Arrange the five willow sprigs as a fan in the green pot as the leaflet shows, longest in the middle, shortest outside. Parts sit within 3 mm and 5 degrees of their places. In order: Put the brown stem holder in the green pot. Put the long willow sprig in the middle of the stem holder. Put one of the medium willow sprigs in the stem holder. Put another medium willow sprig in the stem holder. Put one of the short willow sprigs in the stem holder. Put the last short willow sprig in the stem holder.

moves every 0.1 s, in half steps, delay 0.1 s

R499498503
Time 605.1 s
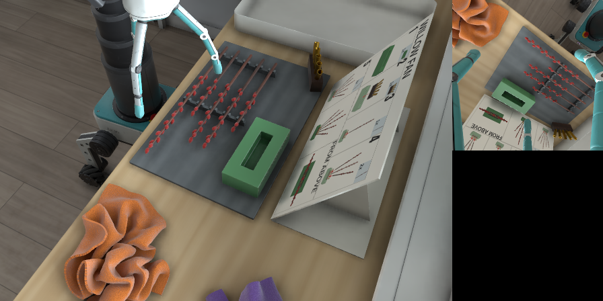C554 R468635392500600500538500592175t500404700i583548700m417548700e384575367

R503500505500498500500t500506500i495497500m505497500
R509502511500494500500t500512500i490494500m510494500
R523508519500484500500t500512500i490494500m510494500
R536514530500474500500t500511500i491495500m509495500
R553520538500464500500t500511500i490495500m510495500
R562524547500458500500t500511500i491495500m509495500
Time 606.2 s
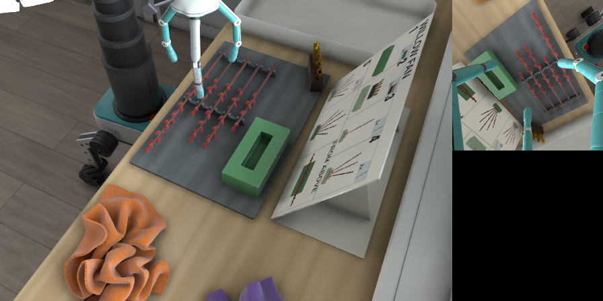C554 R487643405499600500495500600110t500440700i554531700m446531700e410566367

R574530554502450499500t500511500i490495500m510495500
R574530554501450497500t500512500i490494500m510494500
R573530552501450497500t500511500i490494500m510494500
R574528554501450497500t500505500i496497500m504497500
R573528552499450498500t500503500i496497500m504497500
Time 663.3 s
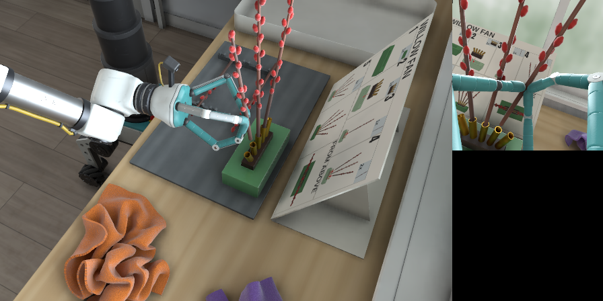C554 R511645370595497468469520407002t500489666i505504667m496503667e384583371

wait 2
R500496504499500498500
R500500504
R500506504498500501500
R501510506499500503500
R501512506
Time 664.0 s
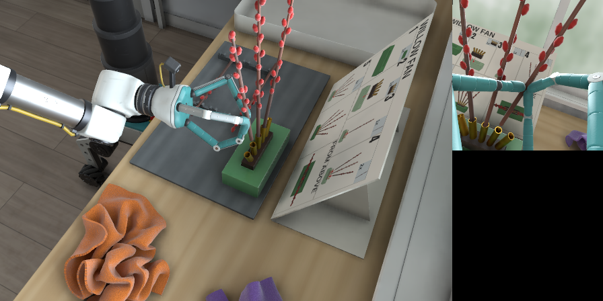C554 R511645370595496468469520407002t500489666i505504667m496503667e385584371

R503514505
R504514502
R505514501
R507512500
R506512503
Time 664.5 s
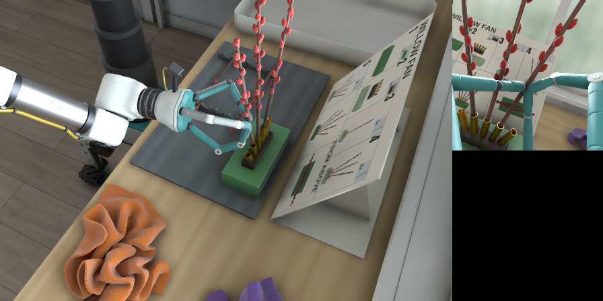C554 R512649371595497468469520407002t500489666i505504667m496503667e386586372

R503514505
R500518507
R499524510
R501526509
R501526509
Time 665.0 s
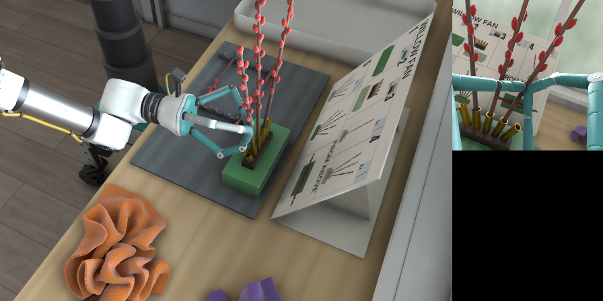C554 R513654372595497468469520407002t500489666i505504667m496503667e389589372

R501522506
R501518506
R501512506
hold
hold
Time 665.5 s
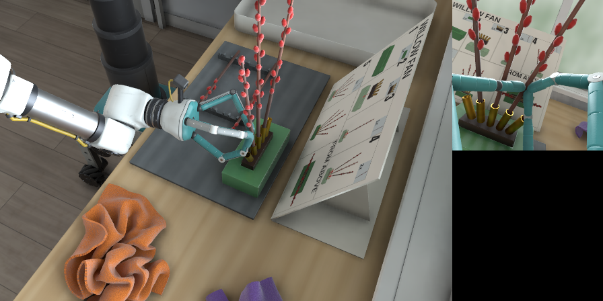C554 R513658372595497468469520407002t500489666i505504667m496503667e390592373

hold
R498496504m507495495
Rt500503499i497497497m503497497
R497496502t500498500i504502499m495502499
Rt500494501i509505500m490505500
Rt500494502i510505502m489505501
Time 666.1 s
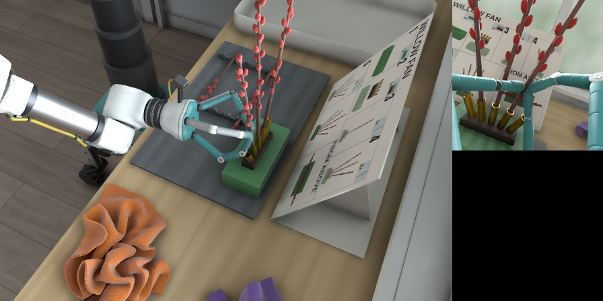C554 R513658372595497468469520407007t500487666i507505666m494505666e390592373

hold
Ri502501501m495502501
hold
R496498505e503494498
R490498506
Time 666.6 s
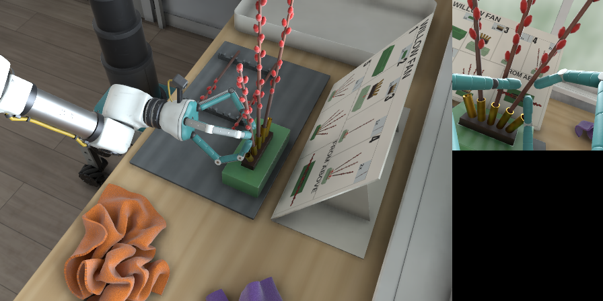C554 R513658372595497468469520407023t500482668i515509668m484510667e390592373

R478498510501500502500
R467498515504502502500m501499500
R460500519509506504500
R461502521516512504500
R467504522523518507500
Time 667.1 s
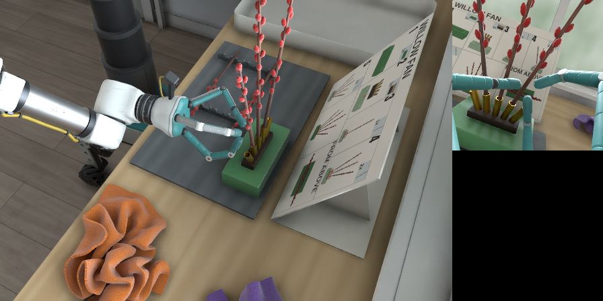C554 R507658374594500466467522408023t500482668i515509668m484509667e388590373

R474502520529524510500
R480502521535526512500
R484502521538528513500
R487504522539528514500
R487506522539528514500
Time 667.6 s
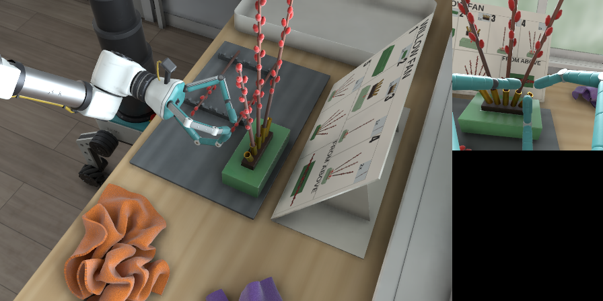C554 R502660377587516453450539422023t500482668i515509668m485509667e385589373

R488506523537526515500
R488504523536526514500
R492504526539526514500
R493506527539526514500
R497506530539526514500
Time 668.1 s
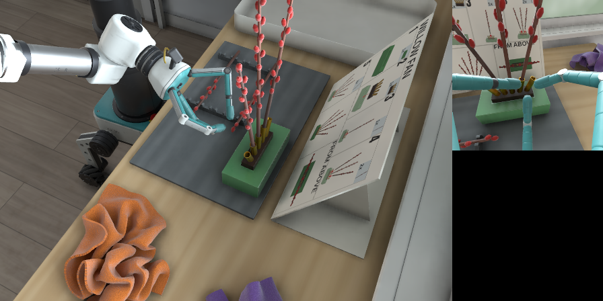C554 R499664381574539445433551446023t500482668i515509668m485509667e385589373

R498508532537526515500
R500508535538526517500
R501510537538524517500
R506510541538524517500e535502496
R509512546538524517500
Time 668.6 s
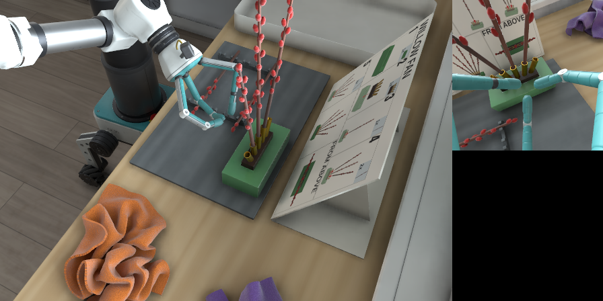C554 R498668387558562447420553474023t500482668i515509668m485509667e389591373

R512514548538524517500
R516516555539524519500
R518518559537524520500
R524518565537522523500
R528522572537522523500
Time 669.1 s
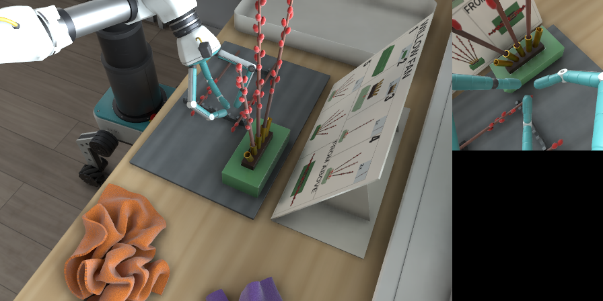C554 R500673400539583460410544505023t500482668i515509668m485509667e403596374

R533524576537522523500
R536526581537524523500
R540528588538522524500
R544528595536524525500
R549532599536524525500
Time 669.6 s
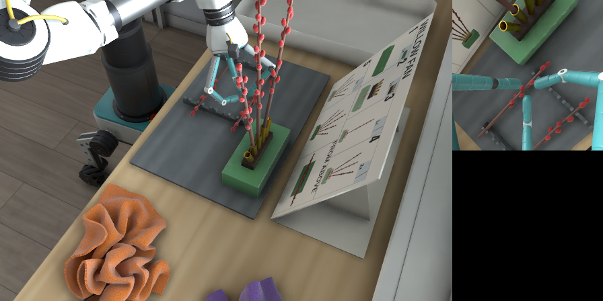C554 R506680415521595477408527527023t500482668i515509668m485509667e416601378

R549532599533522525500
R546530594529520522500
R537524578525516518500
R527518558517512513500
R517510536511508507500
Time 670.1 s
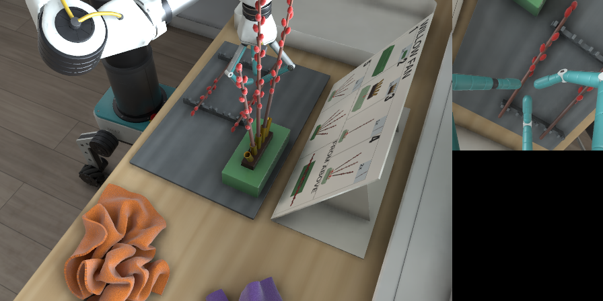C554 R514687435502600497410503544023t500482668i515509668m485509667e434608388

hold
R502500508
hold
R499498503500500500500
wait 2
R499502503
R500510500
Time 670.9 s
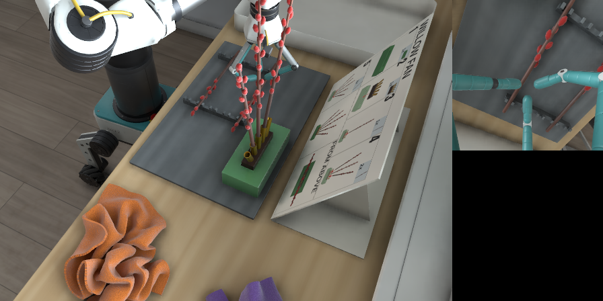C554 R515688439500600500412500547023t500482668i515509668m485509667e438610391

R500522500
R502530499
R500532500
R501530502
R498522501
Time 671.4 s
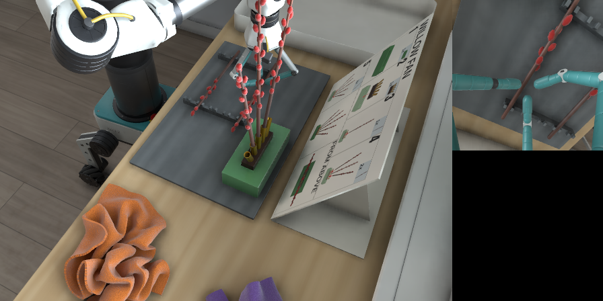C554 R516692438500600500411500547023t500482668i515509668m485509667e438611392

R499512503
hold
hold
hold
Rt500503500i497498500m503499500
R500498504t500506500i495497500m504498500
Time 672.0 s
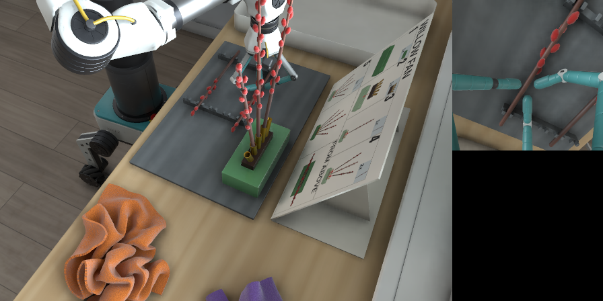C554 R516696438500600500411500547023t500482668i515509668m485509667e438612392

Rm504498500
Rt500506500i495497500m504497500
Rt500500499i495497499m504497500
Ri495497500m504498500
Ri496497500m504498500
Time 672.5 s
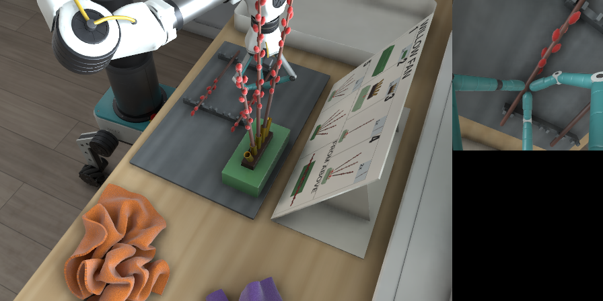C554 R516696438500600500412500547009t500488668i508505668m491505667e438612393

Ri496497500m504498500
Rm504497500
Rt500502499i498499498m502499499
Rt500505497i495497496m505498496
R500494500t500508496i492495494m507496494
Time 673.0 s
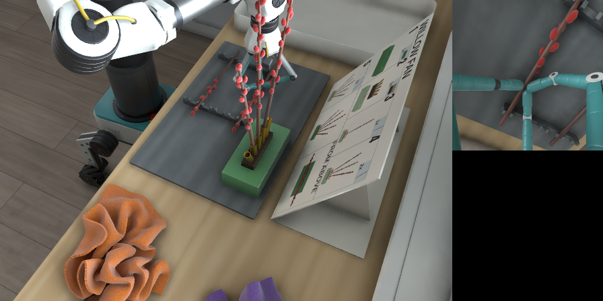C554 R516696439500600500412500547005t500486668i505502668m494503668e438612393

R501486502498500501500t500507496i491495494m508496494
R499476503497500502500t500507496m508495495
R500464504490500503500t500506497
R500456504487500505500
R501458506488500507500
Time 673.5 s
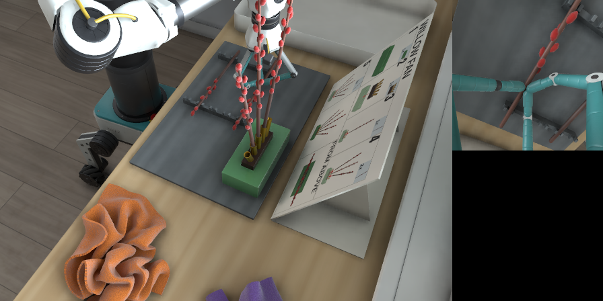C554 R516693438499600498412500547002t500489666i504503667m495503667e439612392

R500466504490500506500
R499480503
hold
hold
hold
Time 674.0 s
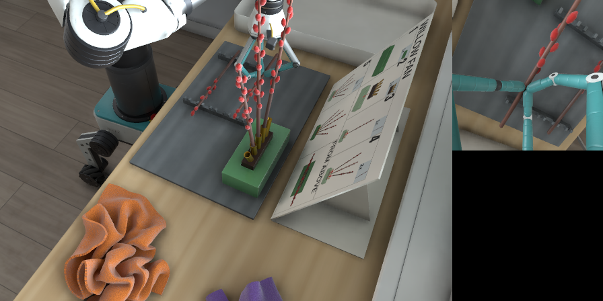C554 R516687438496600492412500547002t500489666i504503667m495503667e443610394

R495494496496500498500
R487490487494498494500
R476484468487494487500
R466480450482490481500
R457476435476488475500
R451472425471486471500
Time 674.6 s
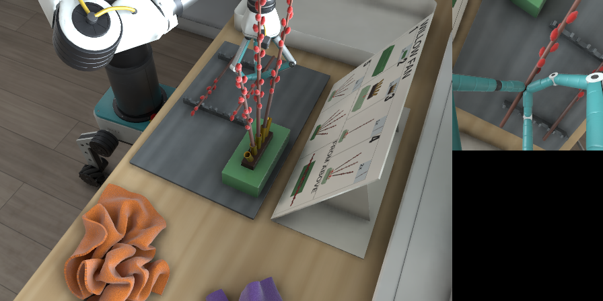C554 R514685433502599486411508544002t500489666i504503667m495503667e438608390

R449470421467484468500
R450468420467482468500
R454468423466482469500
R458468425465482472500
R463468429463484473500
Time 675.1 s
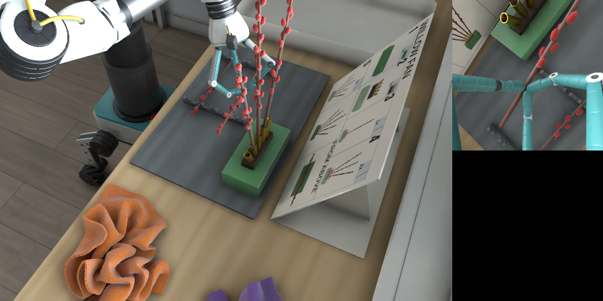C554 R505679415526591467411536529002t500489666i504503667m495503667e419603380

R467468432463482473500
R471470436461482474500
R474470436461480477500
R478470439461480477500
R481470439462478478500
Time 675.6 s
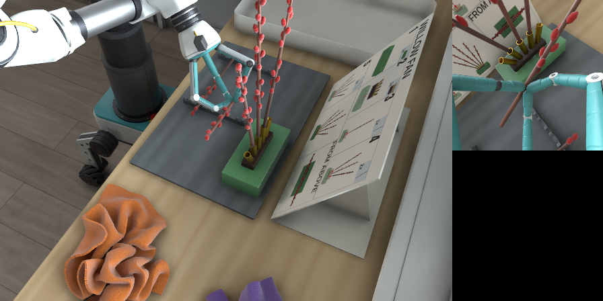C554 R500672399547573450418557505002t500489666i504503667m495503667e403598375

R483470443462478478500
R486470445460476479500
R489470446460476479500
R493472448460474479500t500505498i491495494
R494470450461474481500
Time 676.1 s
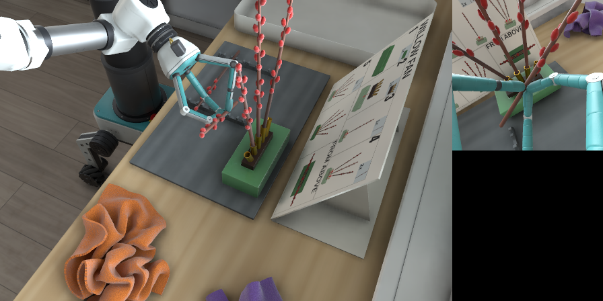C554 R498664386565549442429566476002t500489666i504503667m495503667e391592373

R496470449461474481500
R497470451462474483500t500503499i495497497m504497497
R499472452462472483500
R499470452462472483500
R502470452462470483500m504497498
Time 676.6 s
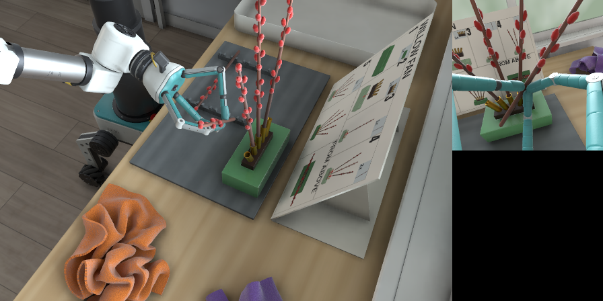C554 R499656374582521446446562443003t500488666i504503667m495503667e383585372

R502470452462470483500
R505470453465470484500
R506470455465472484500
R510472457468474484500
R515478463472476488500
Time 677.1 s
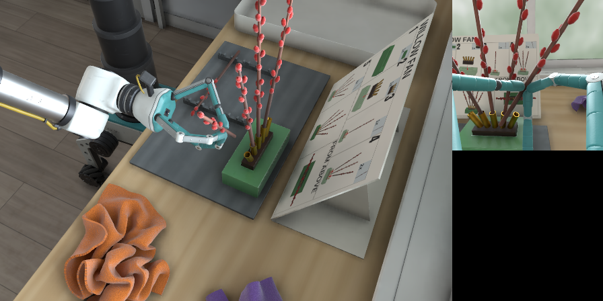C554 R500649366592500460466551421003t500488666i504503668m495503667e381581371

R520486472479482492500
R519492482487488494500
R517496493494494497500
hold
hold
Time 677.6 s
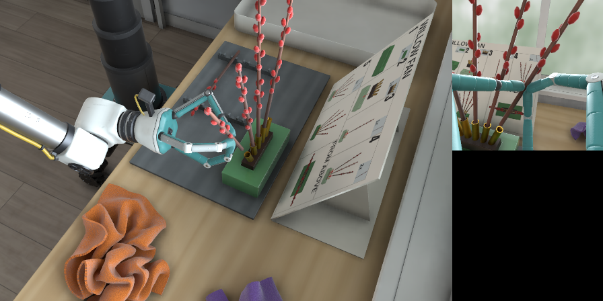C554 R504646361596489473479541411003t500488666i504503668m495503667e383582371

hold
R502502503498502501500
R505508504496502500500
R506514506
R507514508
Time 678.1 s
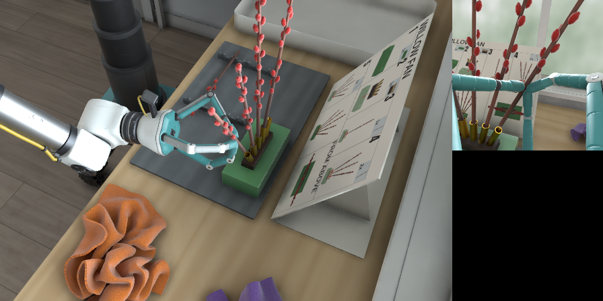C554 R505647360595489472479539410003t500488666i504503668m495503667e384583371

R509512507
R508510505
R509510504
R508512505e516508500
R507514508
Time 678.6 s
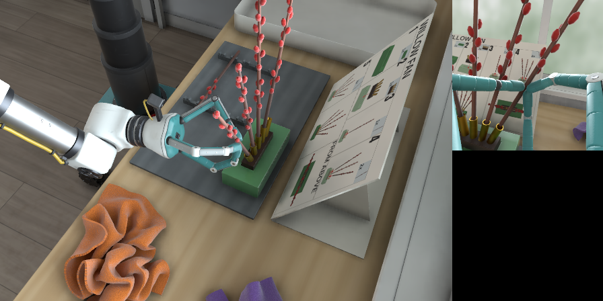C554 R507651361595489472479539410003t500488666i504503668m495503667e386586372

R503516510
R502522515
R502526515
R504526514t500502500i494497497m505498498
R503524512t500503499i493497496m506498497
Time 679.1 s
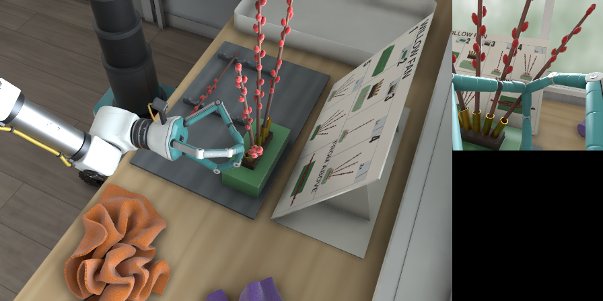C554 R508655363595489472479539410000t500491665i504501667m495501667e389588372

R503518512t500502502i498500500m503500501
R502512511t500503502
R501506506t500503501
Rt500505500
Rt500502498i496498497m504498497
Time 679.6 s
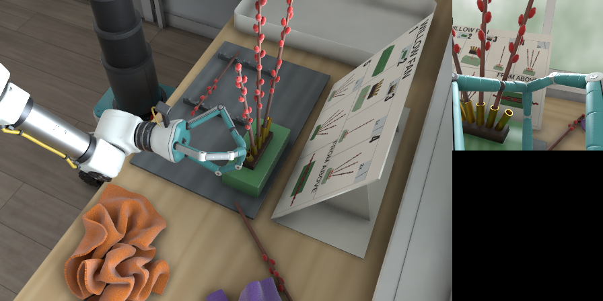C554 R509659364595489472479539410000t500493668i505502669m495502669e392592373

Rt500503498i494497497m505497497
hold
hold
hold
R494498494502502503500t500502499i496498497
R487498482504504507500t500498499i501501497m499501498
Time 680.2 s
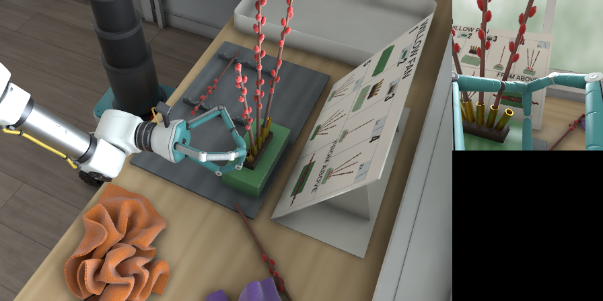C554 R509659364595489472479539410000t500493667i504502669m495502668e392592373

R473500462510508513500t500492500i508505499m492505499
R463502445514512520500t500490500i511506499m489506499
R452502426520516526500m492505501
R446504413523518531500i504503500
R443506408527520533500
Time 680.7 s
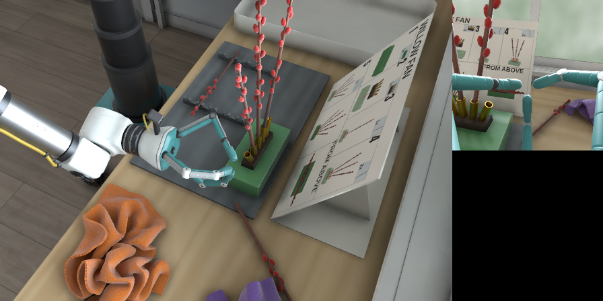C554 R501661351593506464465544417022t500483667i515508667m485508668e383583371

R445508407529520534500
R450508411530520536500
R455508415532518535500
R460510424532516535500
R467512432534514534500
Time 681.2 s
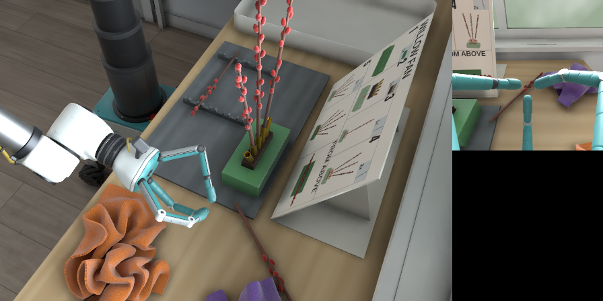C554 R491665334584534457445549432022t500483667i515509667m485508668e375572371

R474514441534512534500
R484514449535510532500
R493516460536508534500
R502518471536504534500
R512518486536502534500
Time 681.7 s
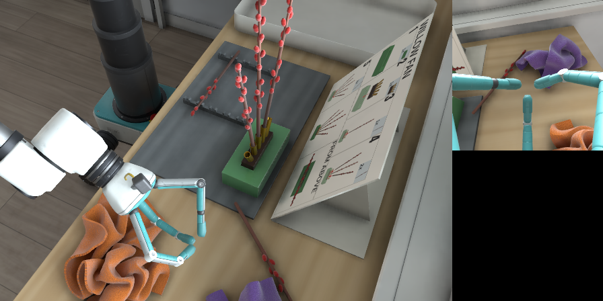C554 R486672321569562463429548449022t500483667i515509667m485508668e372567371

R522520498536500534500
R534520510535496535500
R540524521535494535500
R548526530536490534500
R554528536535490535500
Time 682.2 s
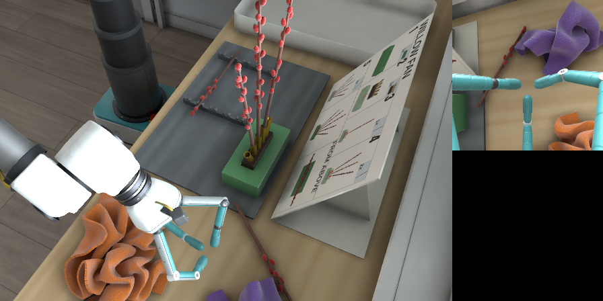C554 R491679323550585485418541459022t500483667i515509667m485509668e385572369

R559530544535488535500e626542497
R562532549532486535500
R562528549528486532500
R557524545524486530500
R543518537518490522500
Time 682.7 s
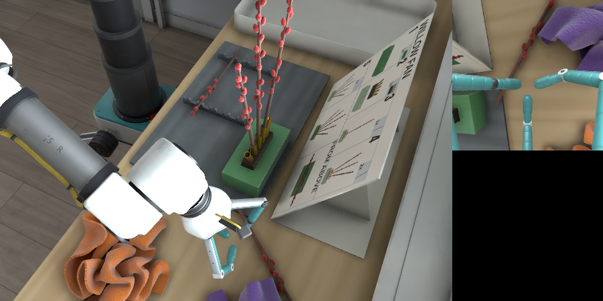C554 R501687332530595508414531460022t500483667i515509667m485509668e406578369

R528510528512494516500
R512504516505496509500
hold
R500498504
hold
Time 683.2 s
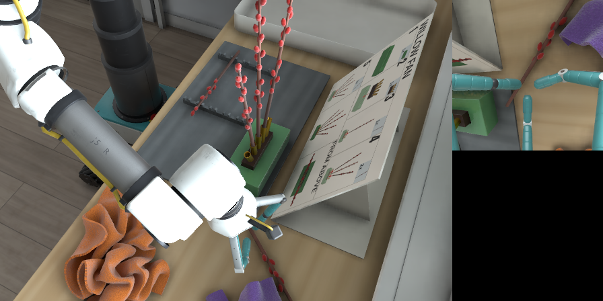C554 R506689337521596516413526458022t500483667i515509667m485509668e421583372

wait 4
R498494504
hold
hold
R499496505
hold
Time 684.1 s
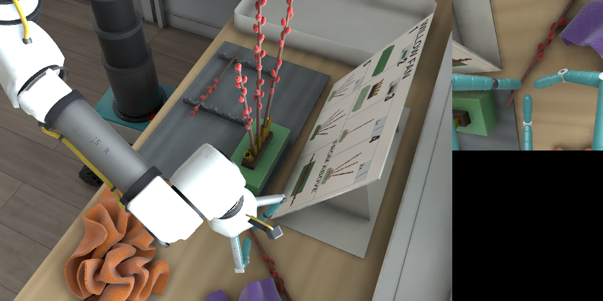C554 R506689337521596516413526458022t500483667i515509667m485509668e422583372

hold
hold
R500504504
R501512506
R505528509497502499500
R507540512
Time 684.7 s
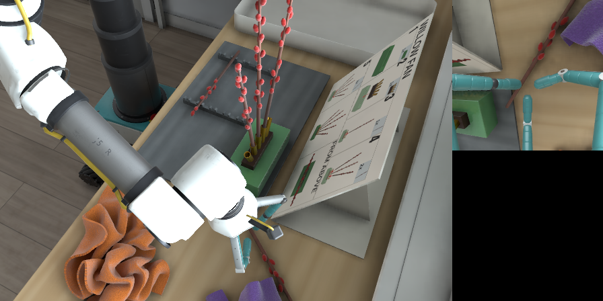C554 R506691337521596516413526458022t500483667i515509667m485509668e422584373

R510544513
R510542513497500499500
R505530509
R502516508
R500506504
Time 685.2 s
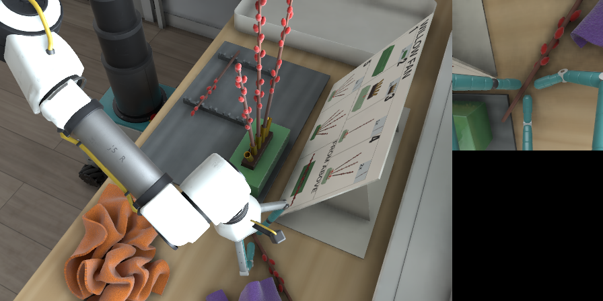C554 R508699339521597515413526458022t500483667i515509667m485508668e426589375

hold
hold
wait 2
R496494505t500505500i496497500m505497500
R497492506
Rt500505500i496497500m505497499
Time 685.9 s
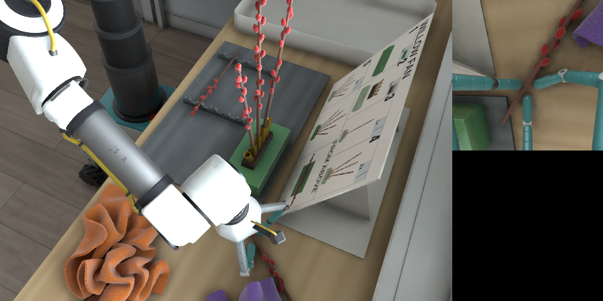C554 R508700339522597514413526458020t500484667i515508668m486508668e426589375

Rt500505500i496498500m505497500
R498496504t500499500i495498500
Rt500499500i495497500m499500500
Ri496497499
Ri496497500
